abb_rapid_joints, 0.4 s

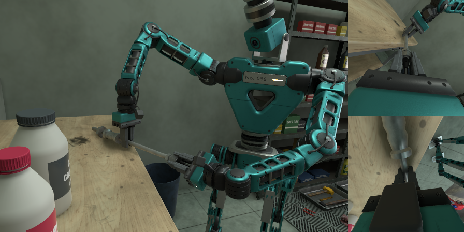R joints -34 127 -1 104 -60 47 -61, 393 -427 25, 1 3 -100, -96 29 0, 14. L joints 56 -4 -67 43 140 -63 117, 461 -201 43, -29 -95 -6, -78 20 60, 23. Torso joints 216. Camera 1074 44 377, -88 -37 -28, -40 91 6
T_ROB_R: MoveAbsJ [-33.8,126.7,-0.7,103.6,-60.1,47.5,-60.7], vmax, fine, tool0;
T_ROB_R: g_MoveTo 14.5;
T_ROB_L: MoveAbsJ [55.5,-4.2,-67.3,42.9,140.4,-63.2,117.2], vmax, fine, tool0;
T_ROB_L: g_MoveTo 23.1;
Set_torso [215.9];

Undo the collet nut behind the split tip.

T_ROB_R: MoveAbsJ [-32.9,126.6,-1.1,103.9,-60.0,47.8,-60.6], vmax, fine, tool0;
T_ROB_R: g_MoveTo 0.1;
T_ROB_L: MoveAbsJ [55.8,-3.9,-67.6,43.5,140.1,-62.8,117.9], vmax, fine, tool0;
T_ROB_L: g_MoveTo 34.1;
